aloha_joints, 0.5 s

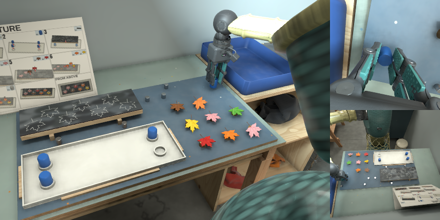R joints 113 57 67 94 102 85 -143, 785 -402 62, 1 0 -100, 6 100 1, 27. Torso joints 483. Camera 26 230 649, 69 -37 -62, -44 -89 4
[1.974, 0.992, 1.170, 1.632, 1.779, 1.488, -2.493, 0.24, 0.483]

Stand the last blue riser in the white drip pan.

[2.035, 0.979, 1.197, 1.772, 1.813, 1.529, -2.534, 0.17, 0.483]
